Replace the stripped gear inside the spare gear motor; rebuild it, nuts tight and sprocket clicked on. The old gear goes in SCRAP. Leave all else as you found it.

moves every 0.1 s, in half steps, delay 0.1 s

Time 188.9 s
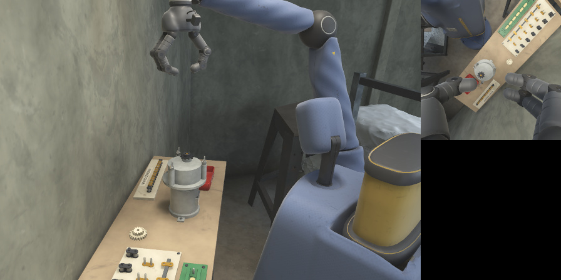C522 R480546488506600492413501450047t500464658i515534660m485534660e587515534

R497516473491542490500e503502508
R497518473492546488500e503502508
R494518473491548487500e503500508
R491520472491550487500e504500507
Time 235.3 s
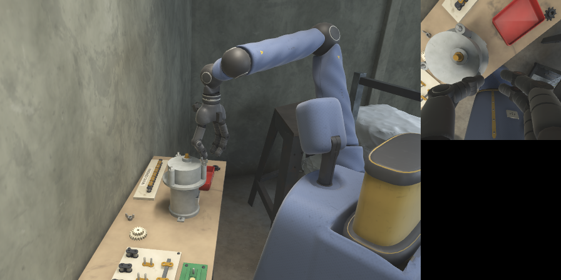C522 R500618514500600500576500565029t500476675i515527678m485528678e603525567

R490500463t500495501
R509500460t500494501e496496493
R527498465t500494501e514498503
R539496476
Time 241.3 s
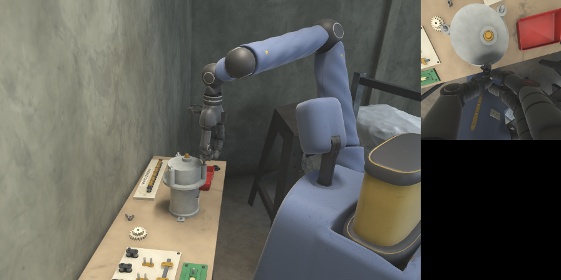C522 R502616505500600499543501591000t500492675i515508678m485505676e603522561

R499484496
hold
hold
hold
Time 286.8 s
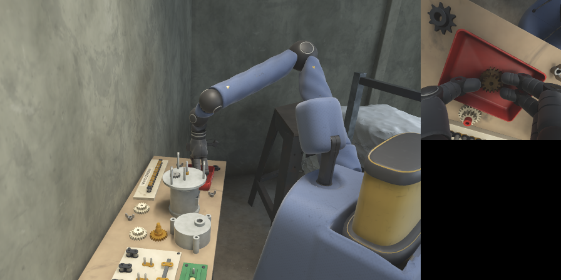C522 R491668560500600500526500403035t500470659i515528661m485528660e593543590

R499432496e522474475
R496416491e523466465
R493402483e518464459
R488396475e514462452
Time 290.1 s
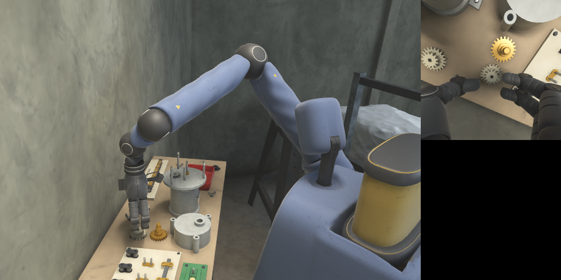C522 R446660470500600500532500405036t500470659i515529661m485528660e534543535

hold
R500498500
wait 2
R502498499
hold
R502508499
R501524497500502500500
R501532497
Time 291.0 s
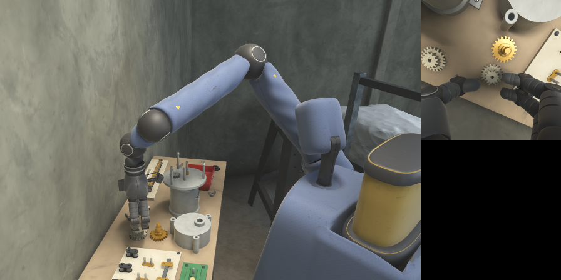C522 R446661470500600500531500405036t500470659i515529661m485528660e534543535

R501530497
R502524499
R503518498
R502510499
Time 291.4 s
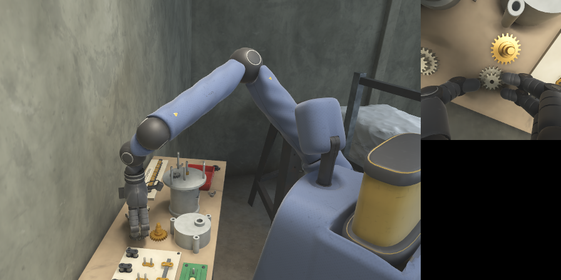C522 R446668470500600500531500405036t500470659i515529661m485528660e531547537

hold
hold
Rt500505500i500495500m500496500
Rt500506500m500495500
Ri500494500m500495500
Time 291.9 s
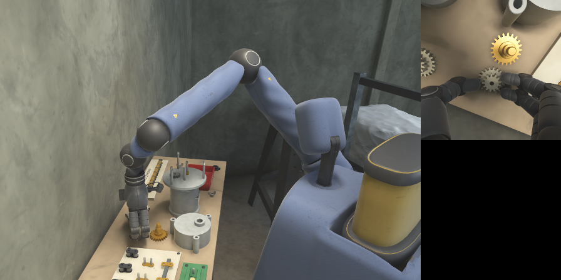C522 R446669469500600500531500405034t500471659i515528661m485528660e530547537

Rt500503500i500494500m500495500
Rt500502500i500494500m500495500
Rt500497500i500499500m500495500
Rt500500498i500498498m500499499
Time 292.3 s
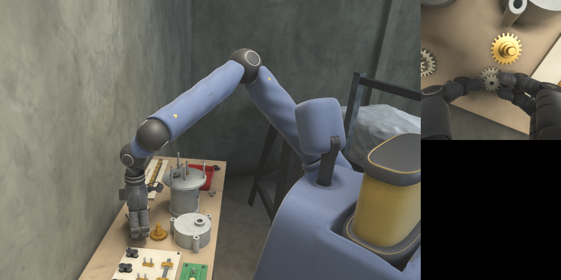C522 R446668470500600500531500405024t500475659i515522661m485522661e530547537

Rt500503497i500497497m500499498
Rt500505497i500497498m500499498
Rt500505498
Rt500506498i500495498m500497499
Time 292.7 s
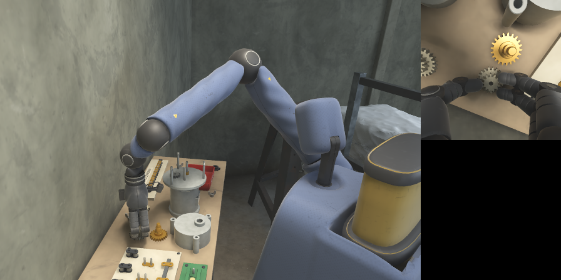C522 R446669470500600500531500405025t500474658i515521660m485521660e530547537

hold
hold
R502478499
R502454499500496500500
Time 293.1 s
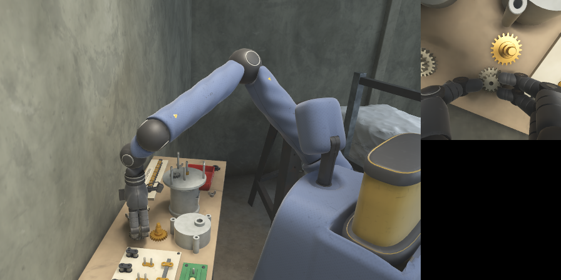C522 R446669470500600500531500405024t500474659i515522660m485521660e530547537

R504432499500492500500e533464485
R508420502500488500500e541456479
R512404507500484500500e551452480
R515394512500482500500e560452481
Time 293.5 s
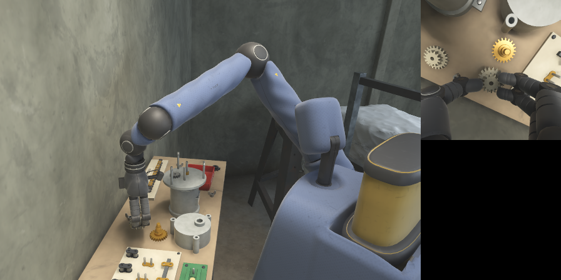C522 R447656470500600500536500407024t500474659i515522660m485521660e537540534

R523392520500482500500e566450484
R532396526500482500500
R538404535500482500500
R547414541502482499500
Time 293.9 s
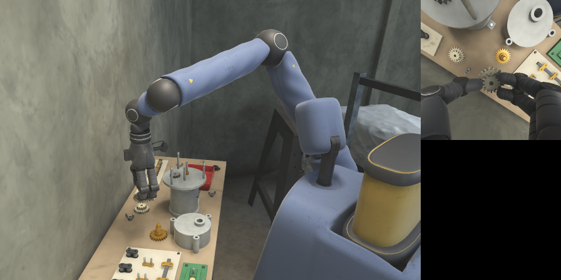C522 R452634474499600500548500412024t500474659i515522660m485521660e551530532

R555426550502482499500
R561436555502482499500e587464514
R569448562501482497500e588468520
R571458563501482497500e587474526
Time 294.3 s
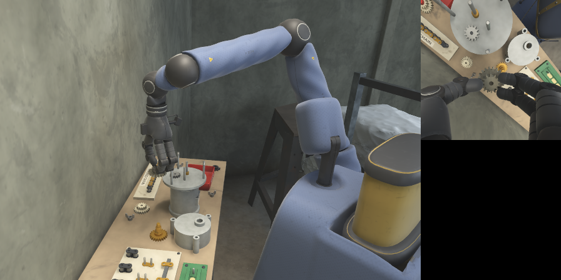C522 R463618485499600500559500420024t500474659i515522660m485521660e569521534

R567472561501484497500e579482528
R560488553502486499500e566490530
R543514539502488499500e541500533
R528536524502490499500e517508532
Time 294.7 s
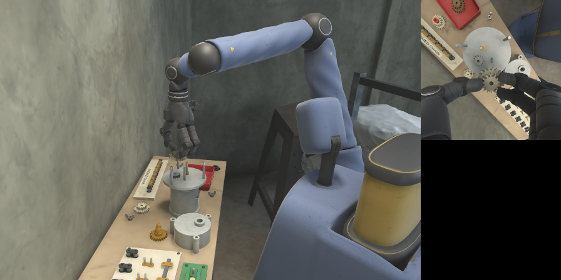C522 R477612498499600500569500427024t500474659i515522660m485521660e587517541

R512544511502492499500e496510527
R504536502e489510519
R501520497500498500500e491506511
hold
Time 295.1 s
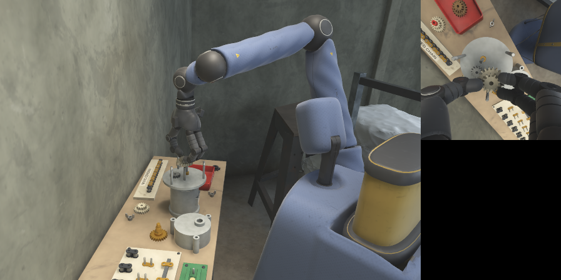C522 R481620502500600500573500432024t500474659i515522660m485521660e588519547

hold
hold
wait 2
R499498496
R498500494
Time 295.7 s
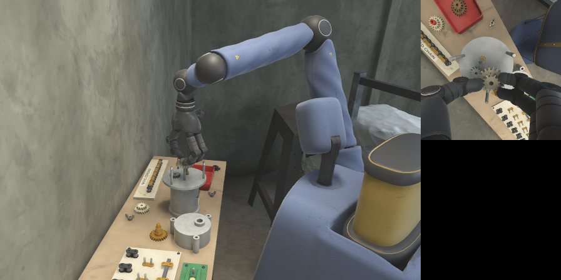C522 R481621502500600500573500432024t500474659i515522660m485521660e588519547

hold
hold
hold
R501504497500498500500
R502510496
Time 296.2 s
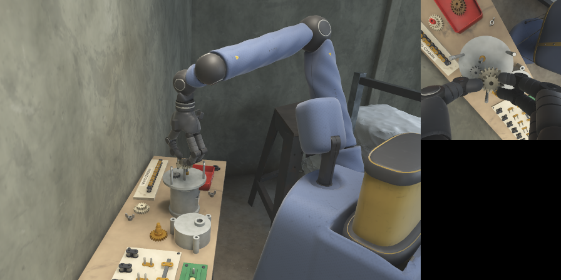C522 R481621501500600500573500432024t500474659i515522660m485521660e587519548

R501514497502498499500
R501514497
R501520497
R501524497
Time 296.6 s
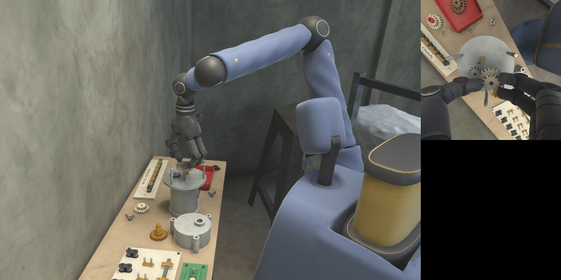C522 R481624501500600500574500433024t500474659i515522660m485521660e586520548

R499528498
R499530498
R501526497
R501522497
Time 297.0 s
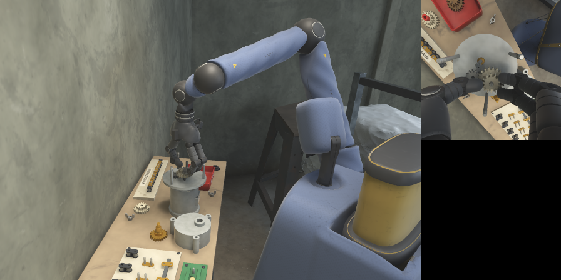C522 R481630501500600500574500433024t500475659i515522660m485522660e583522551

R501516497
R501514497
hold
hold
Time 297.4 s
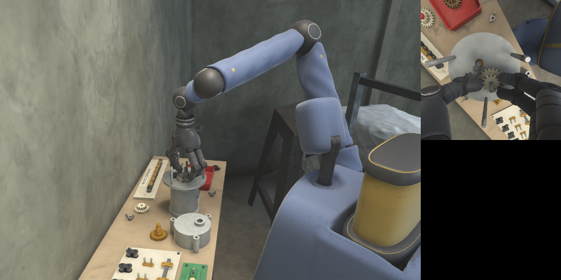C522 R481634501500600500574500433024t500475659i515522660m485522660e581524553

hold
Rt500503499i500497499m500498499
R501496497t500501500i500499500m500499500
Rt500498500i500502500m500502500
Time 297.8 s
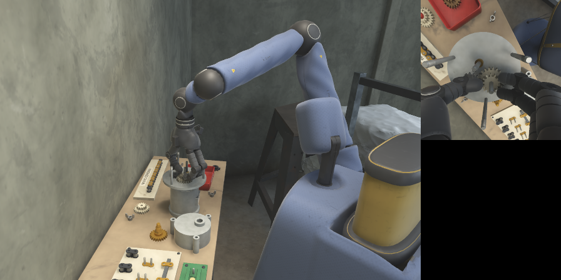C522 R481635501500600500574500433024t500474659i515522660m485521660e581524553

R499492498t500497500i500503500m500503500
R498476497t500495500i500506500m500506500e512492489
R498454497i500506500m500506500e521486481
R495436496500500500500e523482473
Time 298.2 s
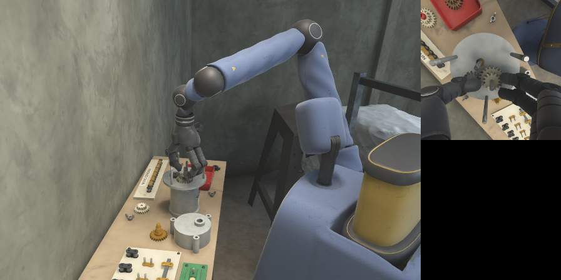C522 R481631502500600500574500433032t500471659i515526660m485525660e582523552

R483432497e513482465
R454448500e485488457
R425472503e453498452
R400496505t500501500e425508454
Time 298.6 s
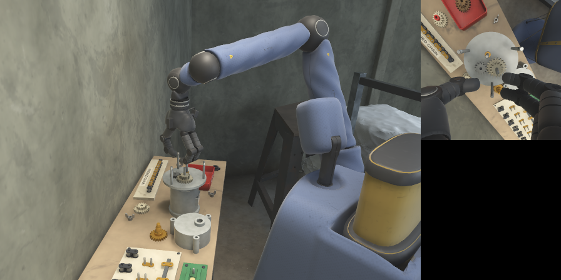C522 R474619502500600500574500433037t500469659i515529660m485529660e584519545

R388514506e410518457
R391534506e407528469
R402552505e411536483
R427568503501506502500e421540505
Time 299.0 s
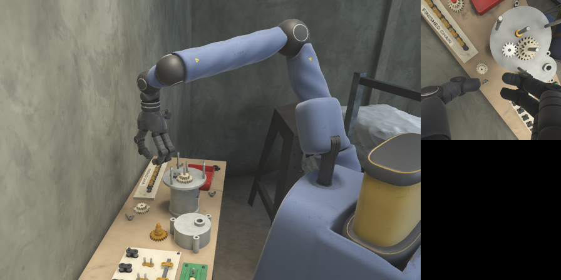C522 R452624504501600500574499433036t500470659i515529660m485529660e566523535

R451584502501512502500e433544526
R477596501499516503500e447546543
R493600500499516503500e458546552
R502590499499514503500
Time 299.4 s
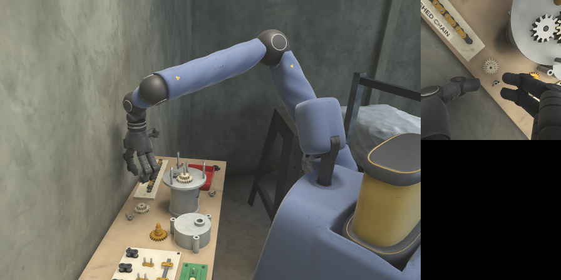C522 R442643505501600500568499427036t500470659i515529660m485529660e552531538

R502578496501512502500
R502560499501508502500
R501542497
R502520499
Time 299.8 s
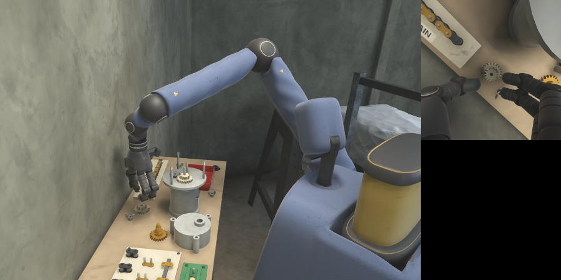C522 R442658504500600500562500422036t500470659i515529660m485529660e545539546

hold
hold
R501498497
R501502497
R501516497500494500500
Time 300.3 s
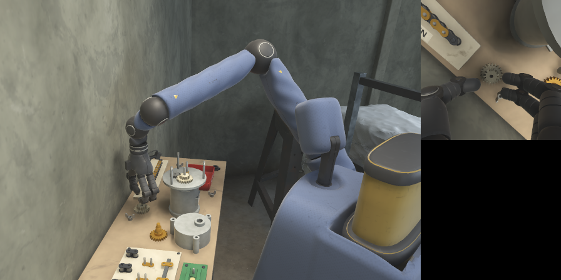C522 R443660504500600500562500422036t500470659i515529660m485529660e544540547

R502530499500490500500
R500532500
R500526500
R501520497
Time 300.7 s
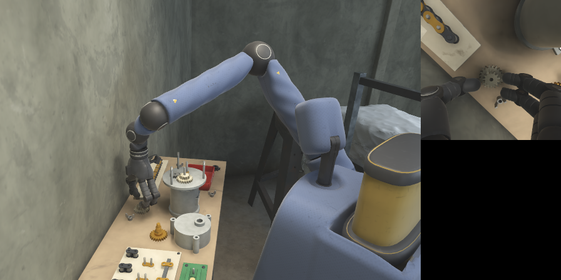C522 R442665504500600500566500425036t500470659i515529660m485529660e542542549

R501514497
R501506497
hold
hold
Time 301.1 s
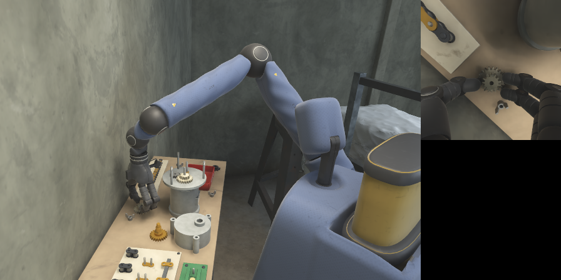C522 R443669504500600500566500425036t500470659i515529660m485529660e540544550

Rt500505500i500494500m500495500
hold
Rm500495500
Rt500503500i500494500m500495500
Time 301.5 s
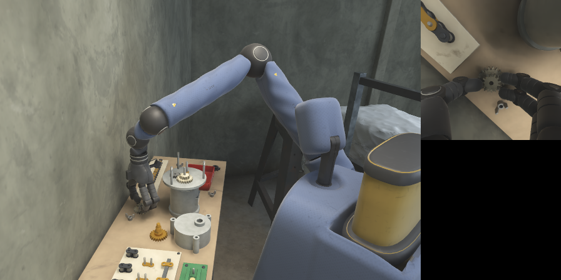C522 R443669504500600500566500425027t500474659i515524660m485525660e540544550

Ri500495500m500495500
Rt500498499i500499499m500495500
Rt500500498i500498498m500499499
Rt500503497i500498498m500499498
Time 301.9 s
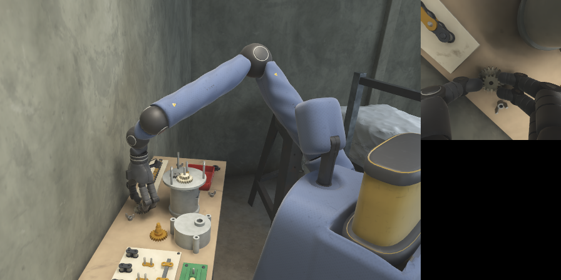C522 R443669504500600500566500425025t500474659i515521660m485521661e540544550

Rt500505498i500497499m500499499
Rm500498499
Rt500506498i500495498m500497499
Rm500496499
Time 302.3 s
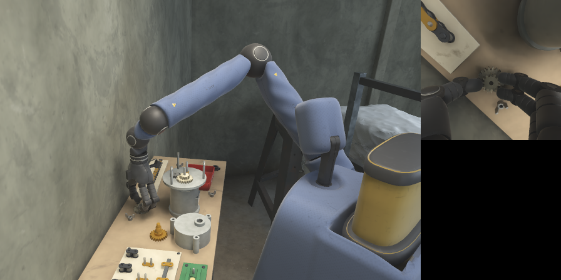C522 R443669504500600500566500425024t500474658i515522660m485522660e540544550

hold
hold
R502478499500506500500e507490493
R502454499500516500500
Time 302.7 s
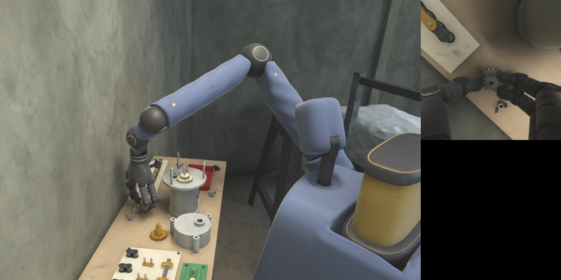C522 R443669504500600500565500424024t500474659i515521660m485521660e540544550

R503432498501534502500
R506420498500550500500
R512404499500564500500
R518394502502574499500e533474495
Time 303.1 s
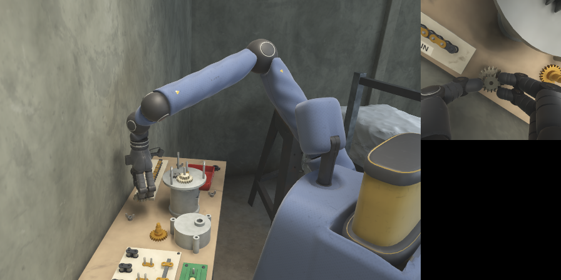C522 R443654505500600499541500409024t500474659i515521660m485521660e545540549

R531394503502578499500e538472496
R539398505500578500500e543474503
R551410507500574500500e547478512
R562420509499572498500e558470504
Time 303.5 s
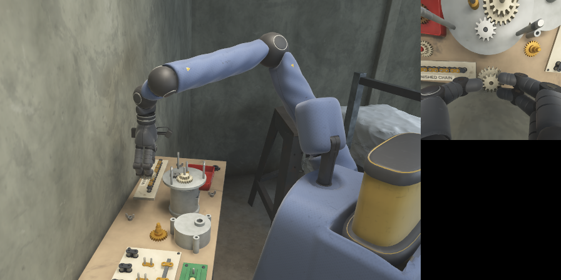C522 R450632506499600500485500401024t500474659i515521660m485521660e554534550

R573434511501570497500e571466505
R581446513501570497500e573472516
R587462514500568500500e579476521
R587476514499564498500e576484531
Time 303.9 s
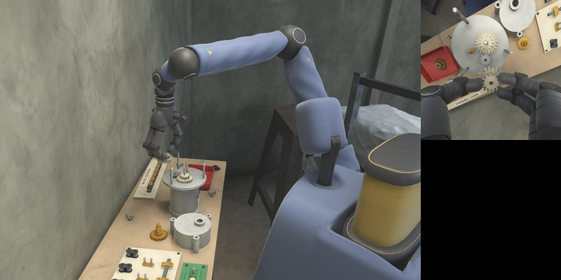C522 R466619509499600500438499422024t500474659i515521660m485521660e569528553

R578488512501556497500
R560502510501546497500
R535518505499532498500
R516526502499518498500
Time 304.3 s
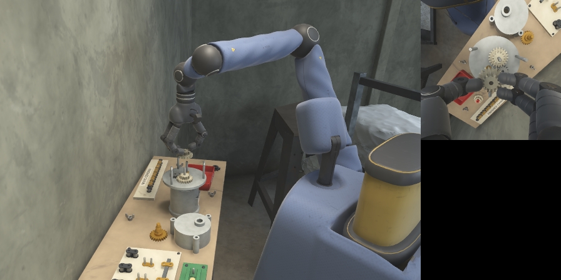C522 R481618512499600500413499451024t500474659i515521660m485521660e582527561

R505520497502508499500
R499506496502502499500
hold
hold
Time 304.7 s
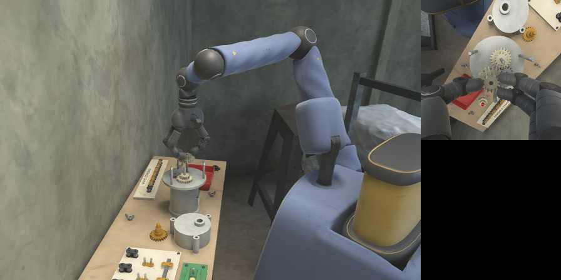C522 R482621512500600500410500456024t500474659i515521660m485521660e582529565

R501506497
R499512496
R499516496
R499518496
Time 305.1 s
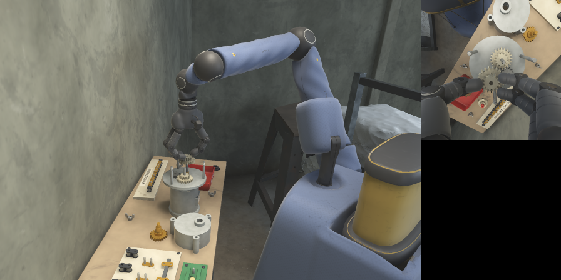C522 R482623512500600500410500456024t500474659i515521660m485521660e581530566

R501522497e495510513
R501526497e495510513
R501526497
R501524497
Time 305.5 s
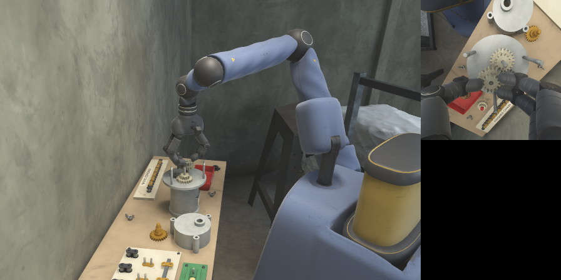C522 R482628512500600500410500456024t500474659i515521660m485521660e580532568

R499520498
R499514498
R501508497
hold
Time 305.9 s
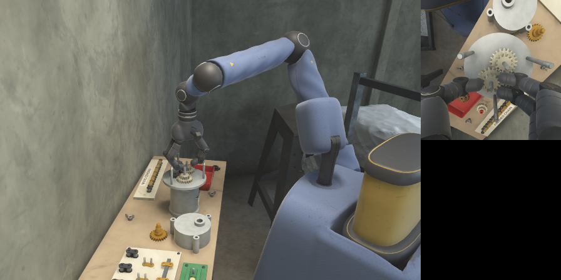C522 R482632512500600500410500455024t500474659i515521660m485521660e578534570

hold
R501498497t500503499i500497499m500498499
R501496497t500499500i500499500m500499500
Rt500498500i500502500m500502500
R501494497t500497500i500503500m500503500
R501474497t500495500i500506500m500507500
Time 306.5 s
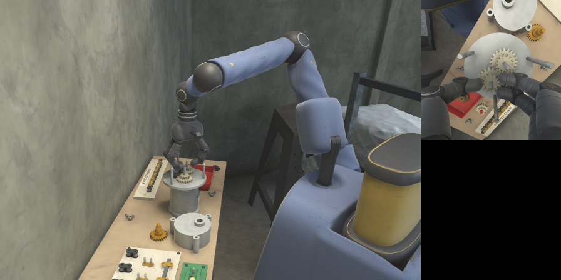C522 R482632512500600500410500456025t500474659i515521660m485521660e578534570

R499452498500498500500t500497500i500506500m500506500
R494436509500488500500e528472469
R491436526500476500500
R481456554500468500500
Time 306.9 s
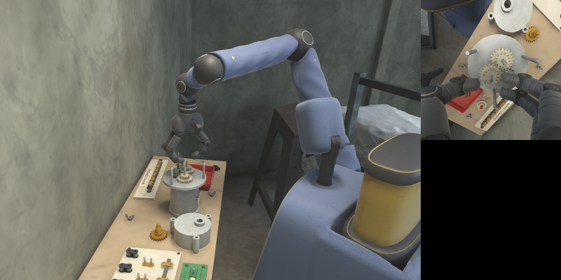C522 R482624513500600500412500452035t500470659i515528660m485528660e581530566

R472486579502464499500
R464512601502460499500e501500502
R460528609503456501500e497506509
R461542611501454502500e490514517
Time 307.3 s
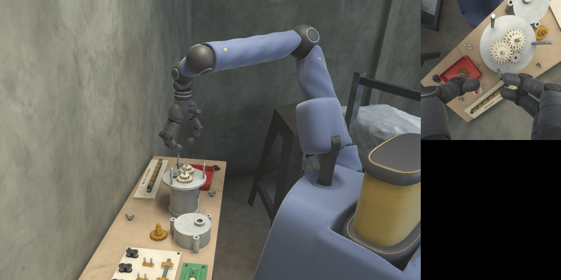C522 R477620529501600499428500431036t500470659i515529660m485528660e584528564

R463554607501454502500e481520522
R467566597503456501500e477524527
R471574582503456501500e474526532
R477586566503458501500e473532535
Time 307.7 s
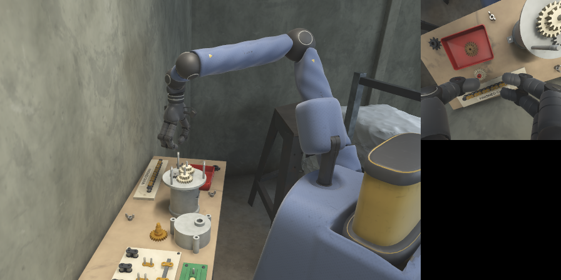C522 R469631552501600499454499411036t500470659i515529660m485528660e581532568

R481592551501460502500e476534536
R488590532501464502500
R492578517501470502500
R497562507501476502500
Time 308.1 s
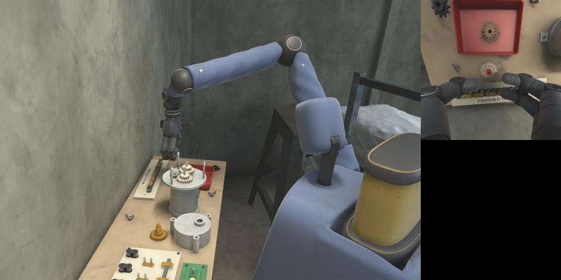C522 R465650564501600499482499402036t500470659i515529660m485528660e575538575

R498544501501482502500
R499522498
hold
R501498497
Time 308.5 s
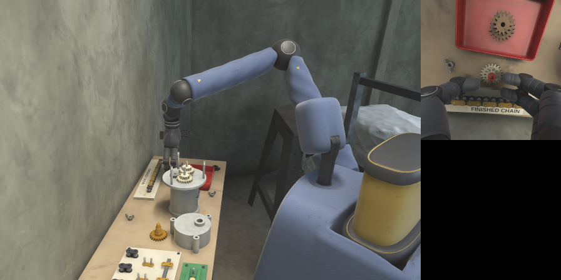C522 R464660566500600499495499400036t500470659i515529660m485528660e573542578

hold
R501500497
R501516497
R501530497500498500500e487512509
